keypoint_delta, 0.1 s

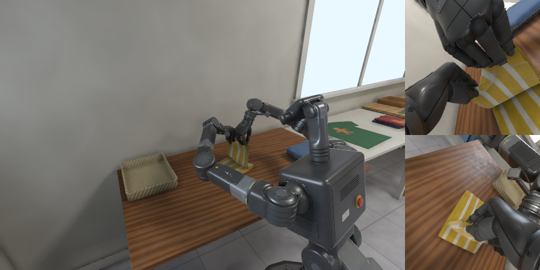R 217 538 1040, 11 99 8, -79 14 -60, 0, tips 16 37 124, 21 52 126, 2 50 126, -12 45 121, -28 49 109. L 151 567 1128, 17 95 27, -78 30 -54, 0, tips 14 -38 125, 22 -53 127, 3 -51 127, -13 -47 121, -28 -49 110. Base. Camera 701, -2 41 91, 100 5 0

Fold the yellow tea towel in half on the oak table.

R497501498502500501502500501t505541476i496472485m503487492r501497498l500500500 L497500499502501500501500500t507453472i496529485m503517491r500500500l500500500 B500500500
